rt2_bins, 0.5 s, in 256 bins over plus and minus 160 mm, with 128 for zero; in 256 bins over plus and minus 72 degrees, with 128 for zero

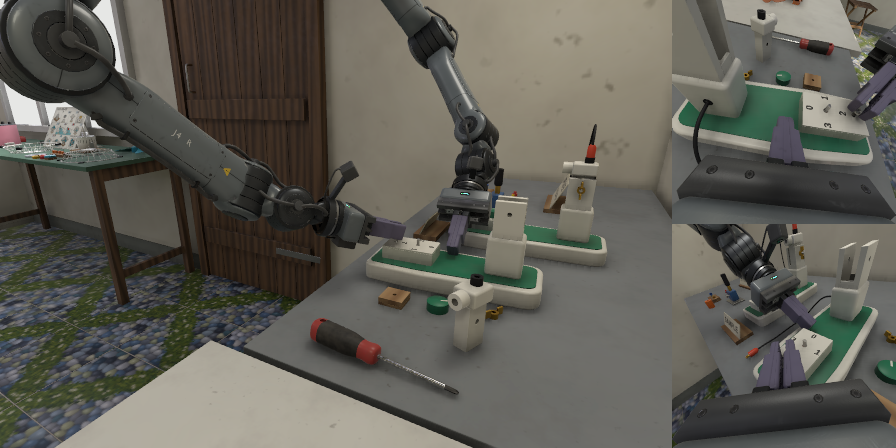R 278 19 881, 60 73 -31, 77 -64 -1, 8. L 376 62 852, 3 -82 -57, -100 -3 -1, 0. Base. Camera 530 -627 1127, -48 82 -32, 87 50 -2

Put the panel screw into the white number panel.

0 125 125 128 143 115 127 255 128 128 128 128 128 128 255 128 128 128
